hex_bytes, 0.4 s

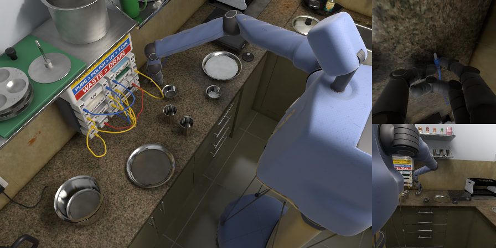R -187 1482 1322, -9 89 46, -69 -38 61, 0, tips 0 -4 164, 15 20 180, -15 -25 119. Base. Camera 1502, 0 83 55, 100 0 0

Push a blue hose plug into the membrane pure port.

803803807800800800FFE8006E58A48009A3838800800800800800800
